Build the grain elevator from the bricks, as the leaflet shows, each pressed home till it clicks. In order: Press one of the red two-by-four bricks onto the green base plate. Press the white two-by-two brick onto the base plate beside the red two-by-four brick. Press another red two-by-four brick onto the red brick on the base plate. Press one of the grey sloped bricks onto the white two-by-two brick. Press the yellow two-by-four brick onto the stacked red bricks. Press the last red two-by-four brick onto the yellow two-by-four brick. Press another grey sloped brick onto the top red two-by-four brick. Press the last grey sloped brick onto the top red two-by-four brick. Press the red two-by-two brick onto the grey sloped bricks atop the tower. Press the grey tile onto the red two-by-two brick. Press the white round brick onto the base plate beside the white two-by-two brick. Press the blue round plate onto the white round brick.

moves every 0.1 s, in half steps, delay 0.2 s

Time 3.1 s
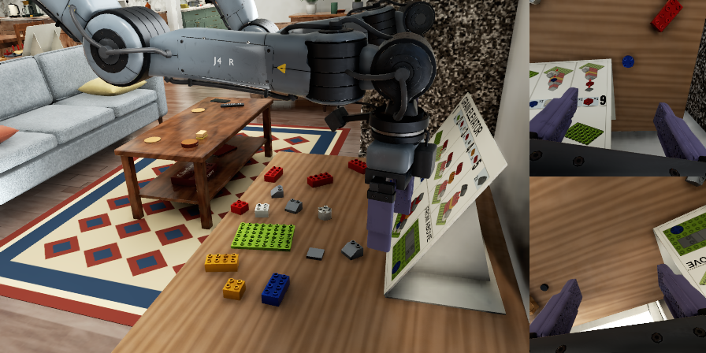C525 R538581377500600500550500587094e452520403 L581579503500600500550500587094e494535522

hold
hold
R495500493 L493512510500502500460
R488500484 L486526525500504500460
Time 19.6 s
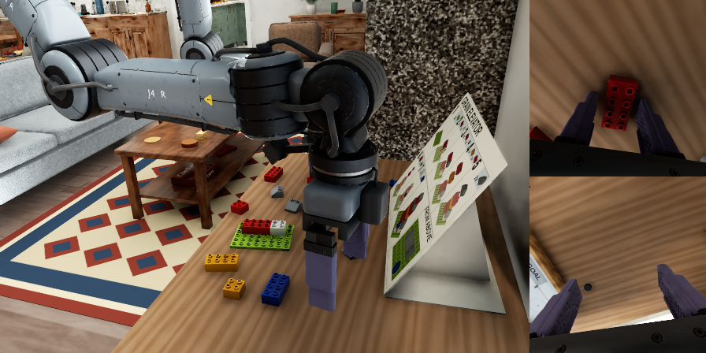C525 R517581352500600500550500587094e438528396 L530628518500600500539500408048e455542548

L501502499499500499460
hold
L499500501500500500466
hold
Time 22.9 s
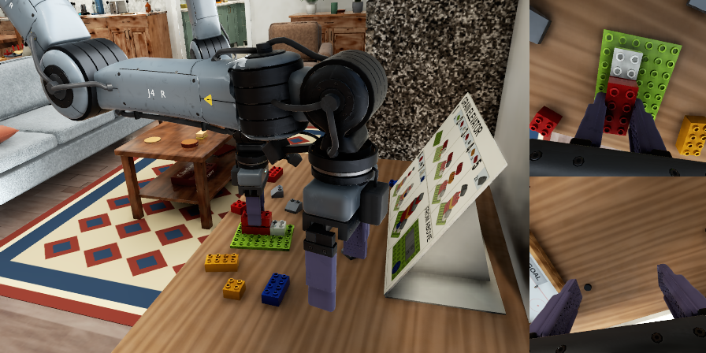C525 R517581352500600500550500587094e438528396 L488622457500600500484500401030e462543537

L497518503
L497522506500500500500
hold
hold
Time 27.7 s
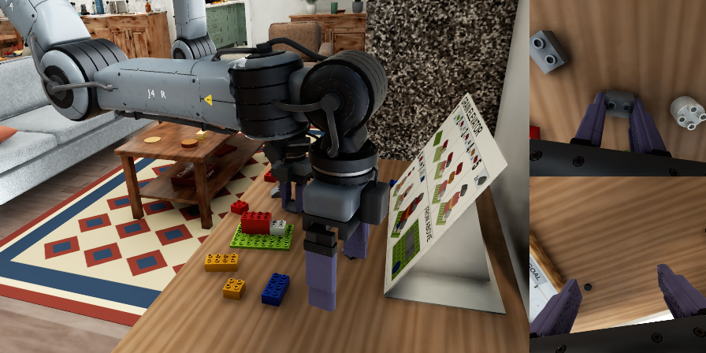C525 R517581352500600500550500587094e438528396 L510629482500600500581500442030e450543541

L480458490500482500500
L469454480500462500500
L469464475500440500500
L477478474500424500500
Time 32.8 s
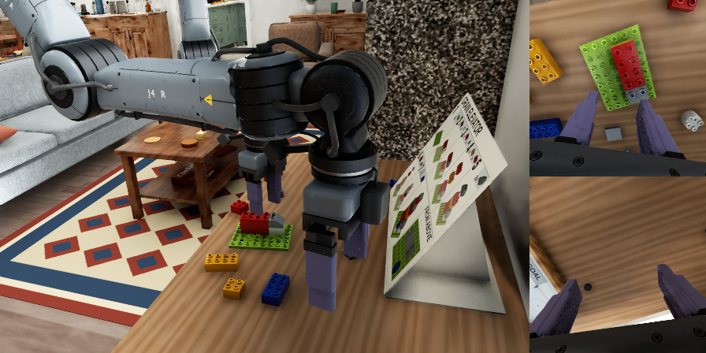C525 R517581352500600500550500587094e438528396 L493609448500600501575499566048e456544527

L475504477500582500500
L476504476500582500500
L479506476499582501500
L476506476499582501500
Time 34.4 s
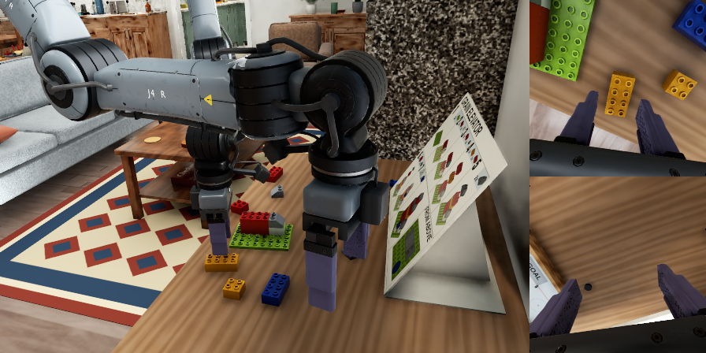C525 R517581351500600500550500587094e438528396 L472619427500600500496500400048e465542513

hold
L501512499e496500499
L500524500
L499530501
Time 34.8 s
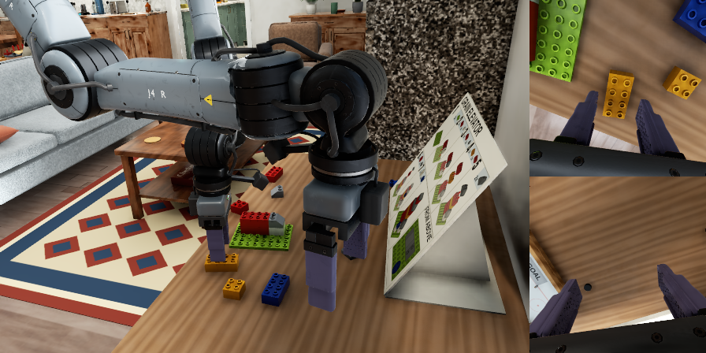C525 R517581352500600500550500587094e438528396 L471621427500600500496500400048e465542512

L501530499
L501522499
L500514500500500500460
L500508500500500500460
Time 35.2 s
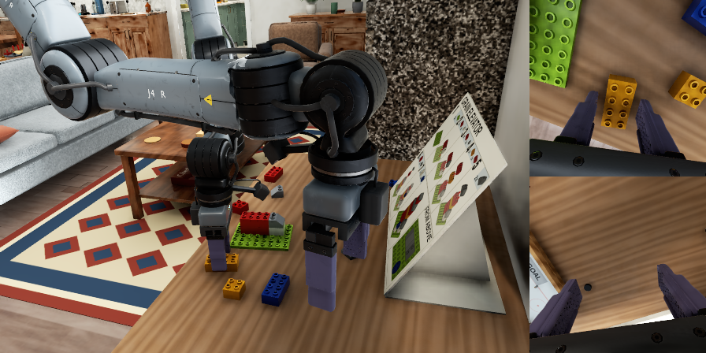C525 R517581352500600500550500587094e438528396 L472627427500600500496500400048e466542511

L500502500500500500460
hold
L500500500500500500463
hold
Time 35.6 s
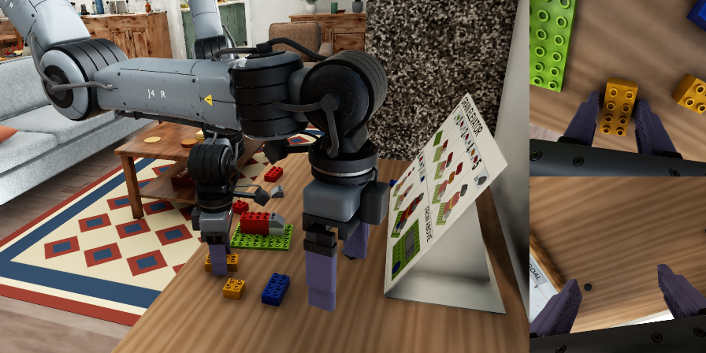C525 R517581352500600500550500587094e438528396 L471629427500600500496500400031e467542510

L500498500
L500482503
L503466508
L517450532500504500500
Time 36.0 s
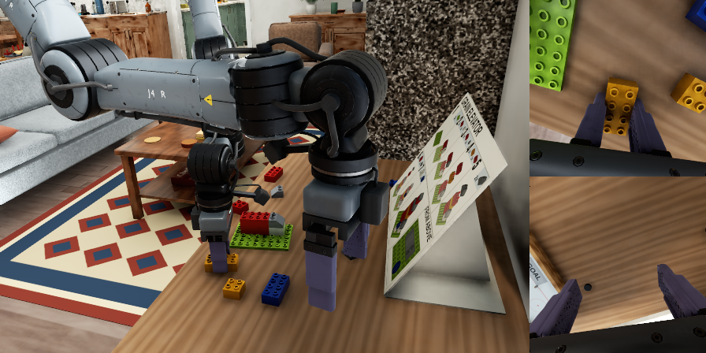C525 R517581352500600500550500587094e438528396 L471627427500600500497500400030e466542511

L533442562500508500500
L549446589500510500500
L555458600503514500500
L552472595503514500500
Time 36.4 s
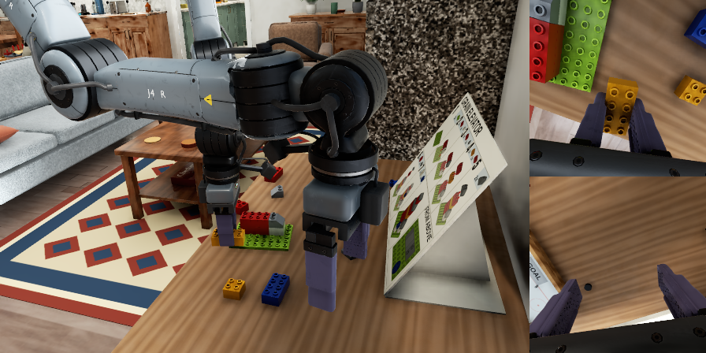C525 R517581352500600500550500587094e438528396 L478615439500600499492499400030e462544525

L544486580500510500500
L528502555
L514514529
L506516508
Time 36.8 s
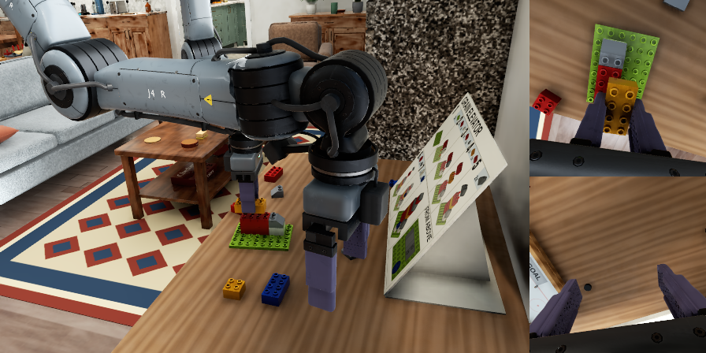C525 R517581352500600500550500587094e438528396 L487612456500600499484499401030e456544536

L503514500
L500510500
hold
hold
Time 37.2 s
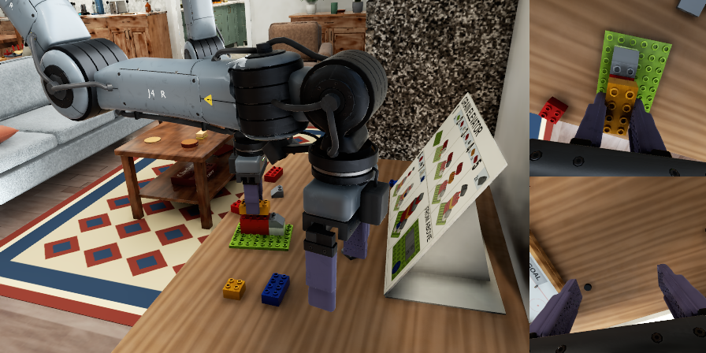C525 R517581352500600500550500587094e438528396 L488615457500600500484500401030e458543537

hold
L500502500500502500500
L500506500
L500506500
L500506500
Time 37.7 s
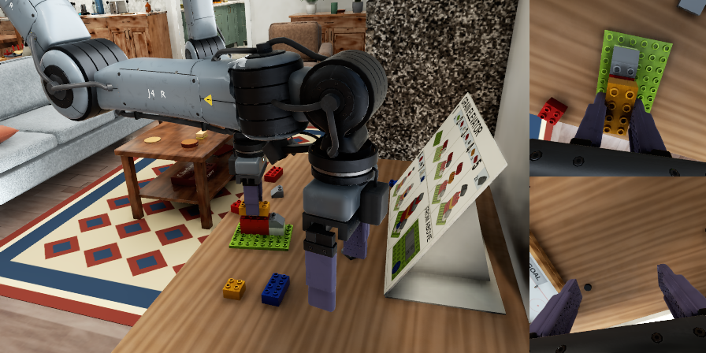C525 R517581352500600500550500587094e438528396 L488616457500600500483500401030e459543537

L500508500
L499508501
L499512501
L499516504
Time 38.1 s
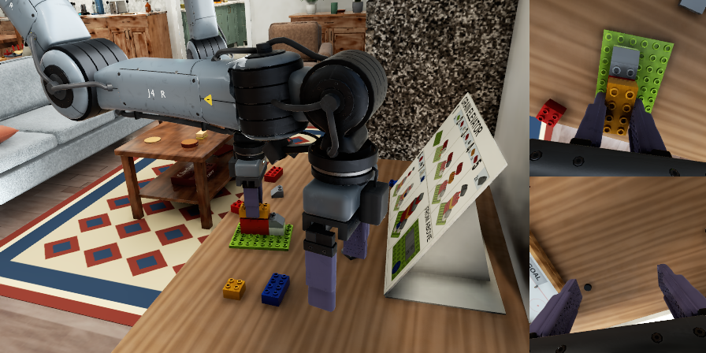C525 R517581352500600500550500587094e438528396 L488616457500600500483500401030e460543537

L499522504500500500500
L497526506
hold
hold
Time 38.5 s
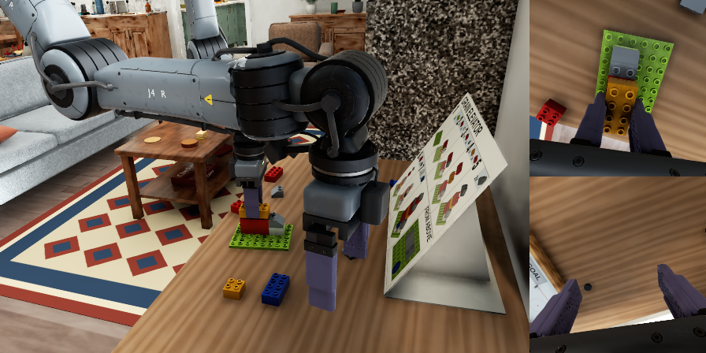C525 R517581352500600500550500587094e438528396 L488616457500600500483500401030e460543537

L499514504
L500502503
L500498503
L500496500
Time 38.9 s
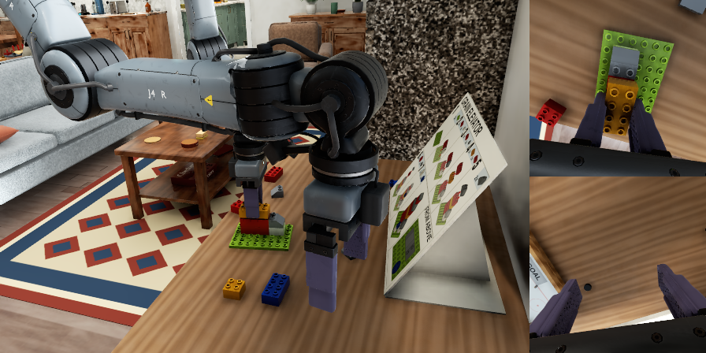C525 R517581352500600500550500587094e438528396 L488616457500600500483500401030e460543537

L501496499
hold
hold
hold
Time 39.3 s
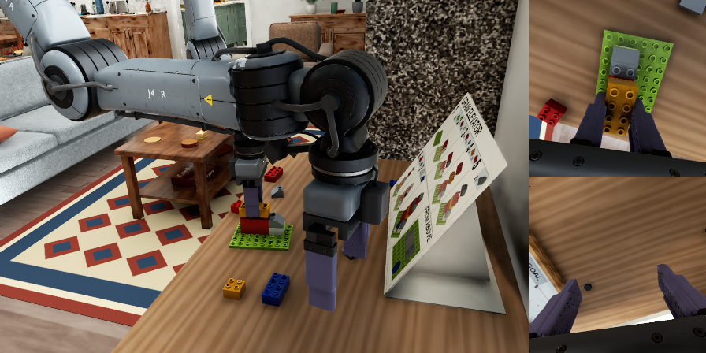C525 R517581352500600500550500587094e438528396 L488616457500600500483500401030e459543537

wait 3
L500502500
L500506500
L501508501
L500510503
L500514503
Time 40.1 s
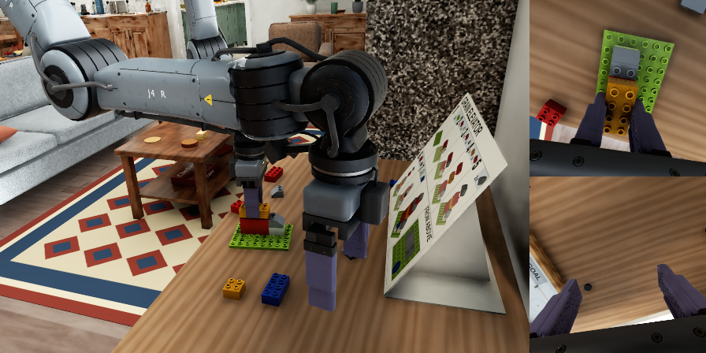C525 R517581352500600500550500587094e438528396 L488617457500600500483500401030e460543537

L499518504
L497522506
hold
hold
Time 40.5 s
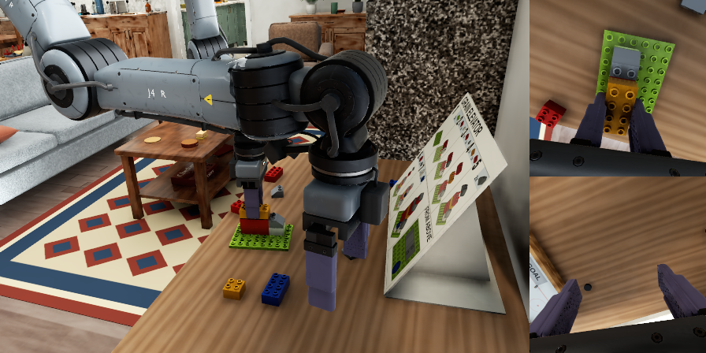C525 R517581352500600500550500587094e438528396 L488618457500600500483500401030e461543538

hold
L499508501
L500502500500500500510
L500500500500500500509
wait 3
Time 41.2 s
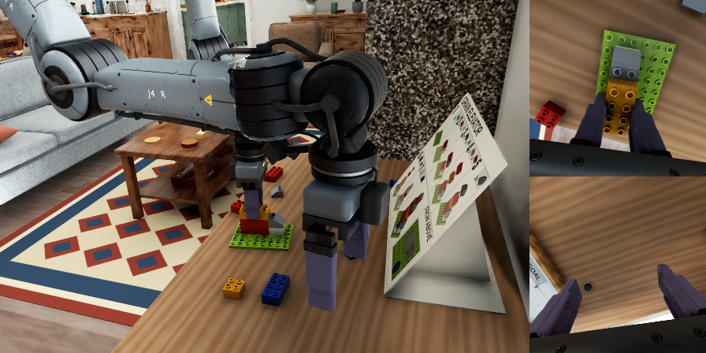C525 R517581352500600500550500587094e438528396 L488618457500600500483500401030e461543538

hold
L500496500500500500509
L500484500
L499468501
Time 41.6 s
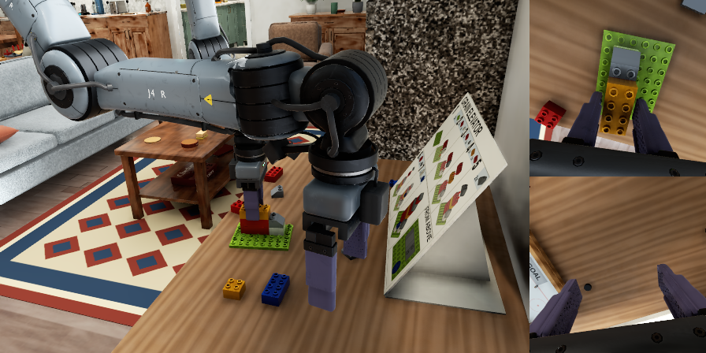C525 R517581352500600500550500587094e438528396 L488617457500600500483500401039e460543538

L501448514500496500500
L505436534500486500500
L511448569501462501500
L515468597501440501500
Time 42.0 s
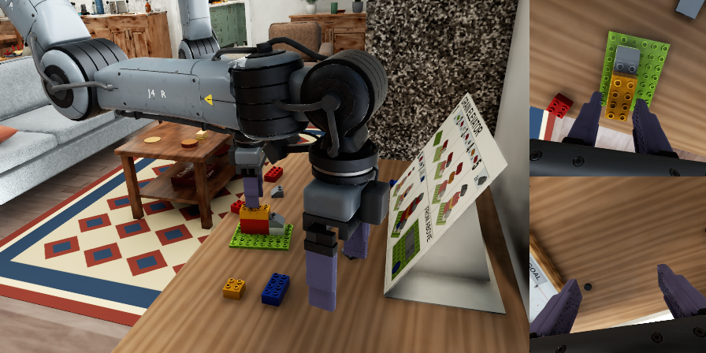C525 R517581352500600500550500587094e438528396 L488607461500600499488499401039e449543537

L516490611501428499500
L516506611501424499500
L517516610500422500500
L517520610500422500500
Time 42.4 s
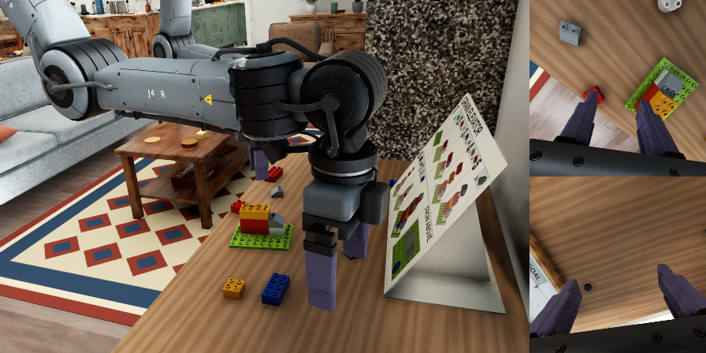C525 R517581352500600500550500587094e438528396 L492603483500600500538500408048e434538548

L517526610501424499500
L517530607501426499500e441476488
L518534608500442500500e446484462
L515538605500464500500e469494453
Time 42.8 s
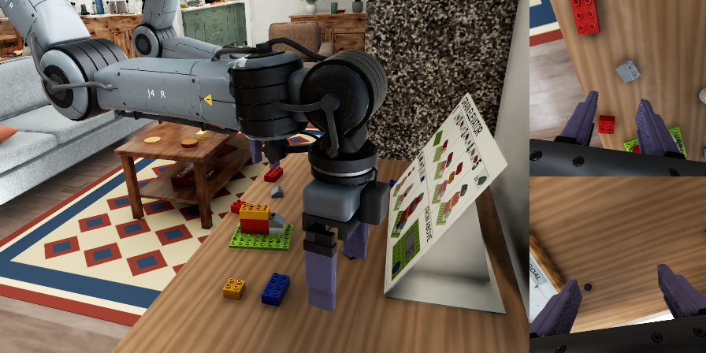C525 R517581352500600500550500587094e438528396 L495609507500600500583500444048e419532549

L516540595503482500500e493502469
L513538579e505506488
L508532548e510506507
L504524522e511504515
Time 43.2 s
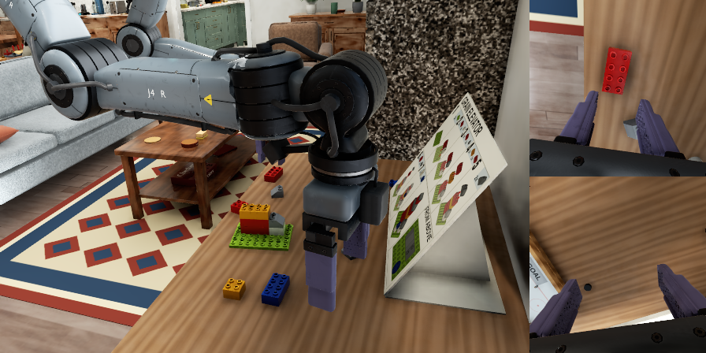C525 R517581352500600500550500587094e438528396 L498617528500600500592500460048e416532540

L502514507e505500512
Le502500507
L500500500
hold
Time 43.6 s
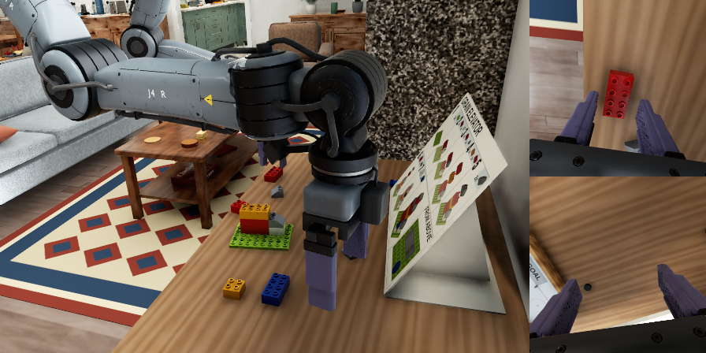C525 R517581352500600500550500587094e438528396 L499621531500600500591500460048e417533542

L500502500
L500514497
L499524499
L500528500
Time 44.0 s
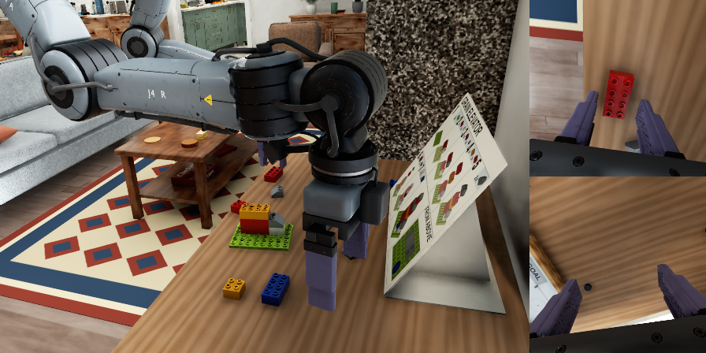C525 R517581352500600500550500587094e438528396 L499622531500600500591500459048e418533543

L499530499
L499524499
L500516500499502499460
L500506500499502499460
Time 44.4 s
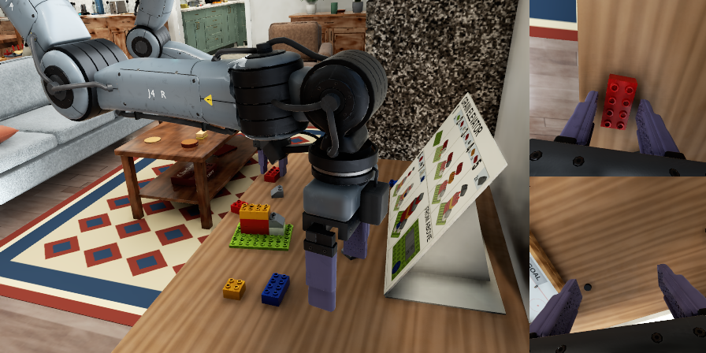C525 R517581352500600500550500587094e438528396 L499628531500600500591500460048e420533547

L500502500500500500460
L500500500500500500460
L500500500500500500469
hold
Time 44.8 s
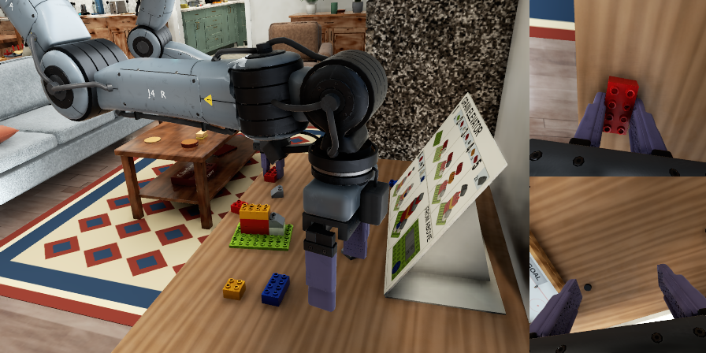C525 R517581352500600500550500587094e438528396 L499629531500600500591500459030e421534547

L500498500
L500484497
L500466492
L494450468500506500500
L491442435500518500500
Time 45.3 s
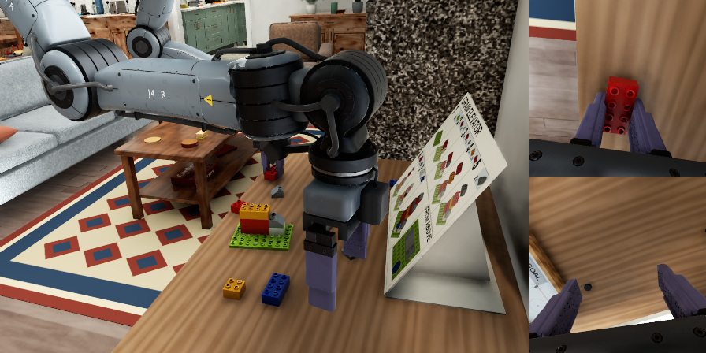C525 R517581352500600500550500587094e438528396 L498625530500600500591500459030e419533546

L488448406500540500500
L484458389500562500500
L482468382499574501500
L482474379499578501500
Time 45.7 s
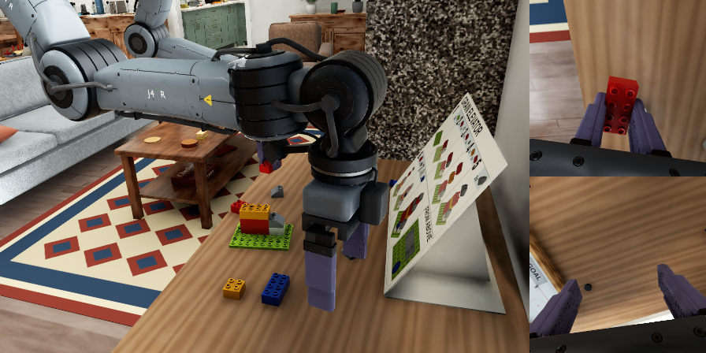C525 R517581352500600500550500587094e438528396 L496614511501600500576500435030e421532553

L482478376499578501500
L482480376500578500500
L483484375500576500500
L482488379499572501500
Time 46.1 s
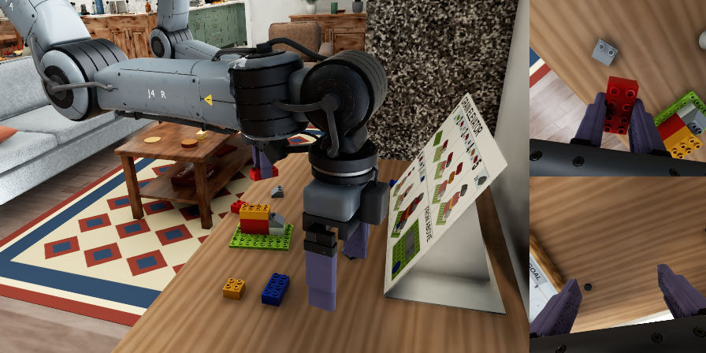C525 R517581352500600500550500587094e438528396 L492608485501600500526500403030e438538552

L483492390499554501500
L487498410500532500500
L493506442500514500500
L496512469499504501500
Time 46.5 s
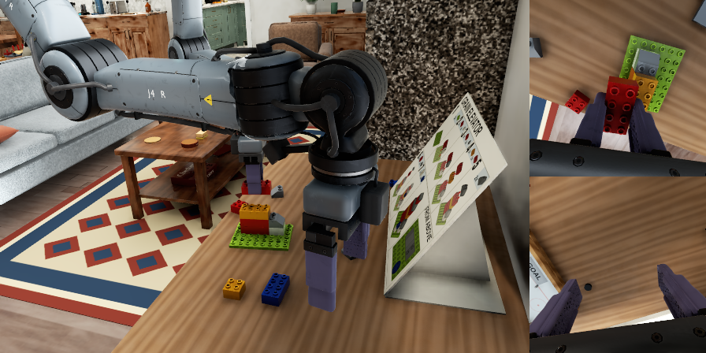C525 R517581351500600500550500587094e438528396 L488607461500600500485500401030e450543538

L497516489
L500516497
L501510501
hold
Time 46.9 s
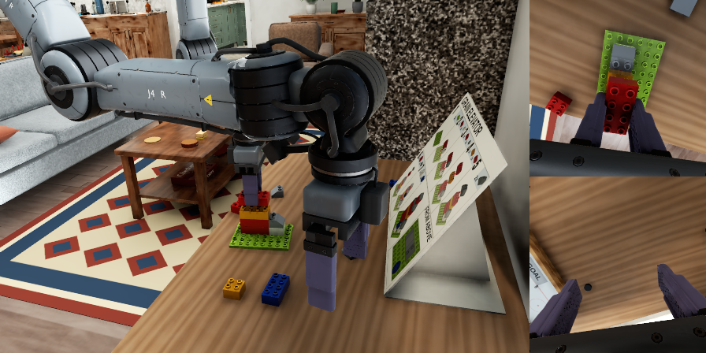C525 R517581352500600500550500587094e438528396 L488610457500600500483500401030e453544536

hold
hold
L499502501
L499504504
hold
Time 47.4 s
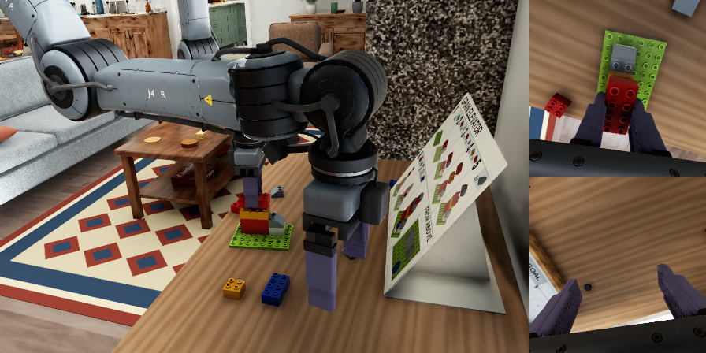C525 R517581352500600500550500587094e438528396 L488610457500600500483500401030e454544536

L500502500
L500504500
L500504500
L500506500
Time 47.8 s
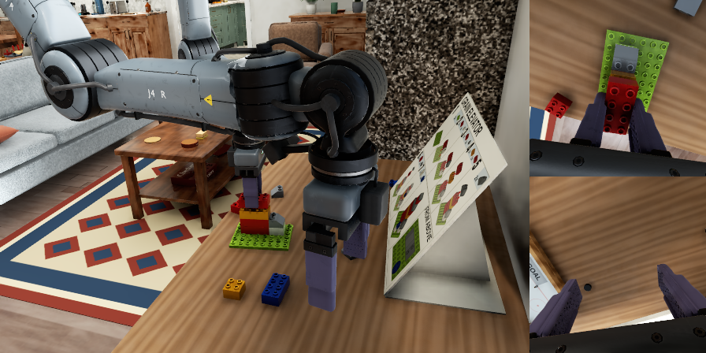C525 R517581352500600500550500587094e438528396 L487611457500600500483500401030e454543537

L500508500
L499510501
L499514501
L497518503
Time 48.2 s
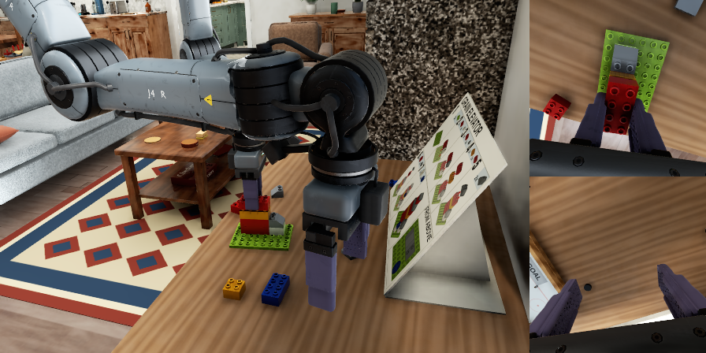C525 R517581352500600500550500587094e438528396 L488612457500600500484500401030e455543537

L499522504
hold
hold
hold
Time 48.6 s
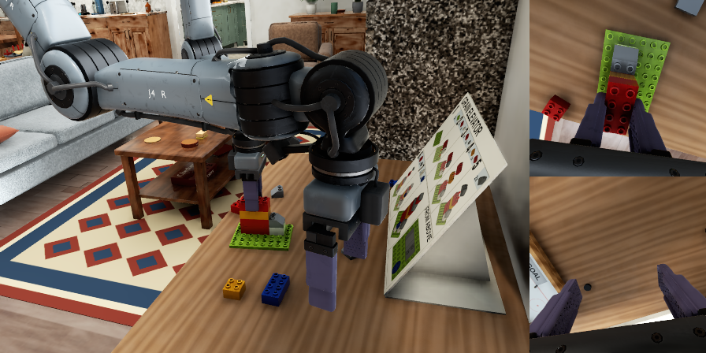C525 R517581352500600500550500587094e438528396 L488613457500600500483500401030e456543537

hold
L499508501
L499500501500500500510
L500500500500500500509
L500500500
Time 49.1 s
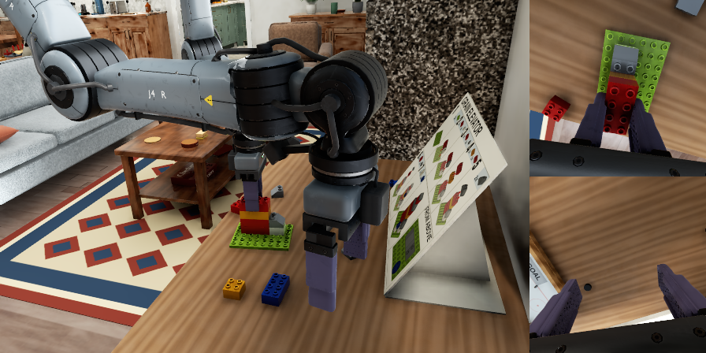C525 R517581352500600500550500587094e438528396 L488613457500600500483500401030e456544537

hold
L500498500500500500508
L500484500
L500466503
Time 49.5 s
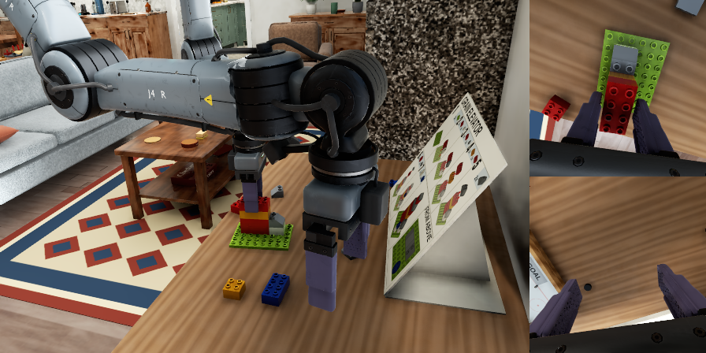C525 R517581352500600500550500587094e438528396 L488613457500600500483500401039e456544537

L502446513500498500500
L508434526500496500500e435494495
L517454559500492500500
L523486588503488500500
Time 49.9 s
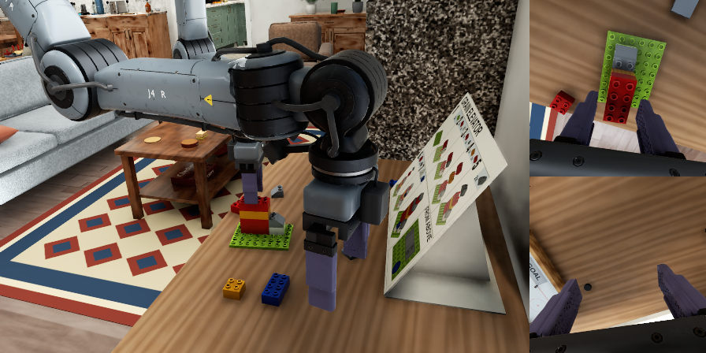C525 R517581352500600500550500587094e438528396 L488603459500600499484499401048e445543536

L530516605503486500500
L533538607500484500500
L530554607500484500500
L528560603501484499500
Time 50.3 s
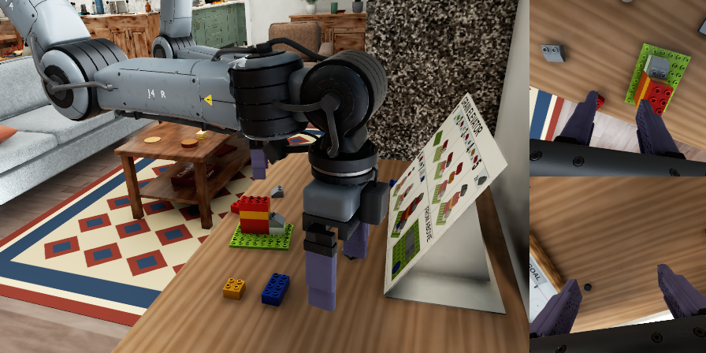C525 R517581352500600500550500587094e438528396 L493602478500600500494500400048e435540544

L524560587501488499500
L521556567500492500500
L512544540
L505530518500498500500
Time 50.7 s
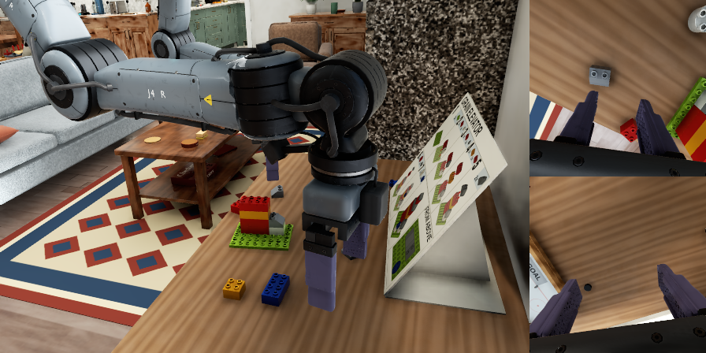C525 R517581352500600500550500587094e438528396 L499615499500600500504500400048e437537555

L502514504
L500504500
hold
hold
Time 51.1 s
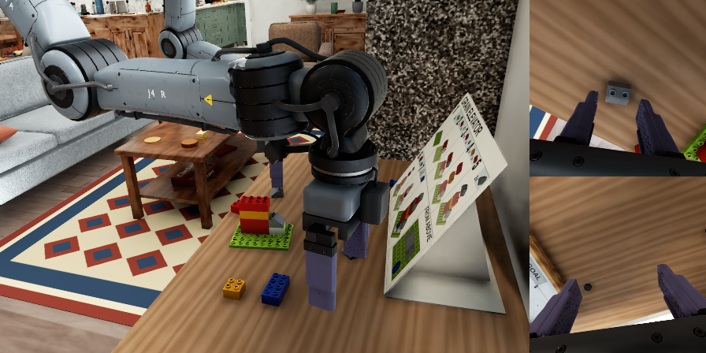C525 R517581352500600500550500587094e438528396 L500620503500600500505500400048e439536557

L500512500
L500526500
L500530500
L500528500
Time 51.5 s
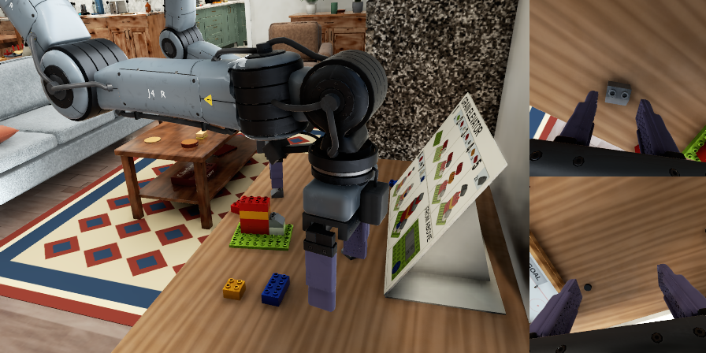C525 R517581352500600500550500587094e438528396 L500623503500600500506500400048e441536559

L499522499
L500516500500500500460
L500508500499500499460
L500502500499500499460
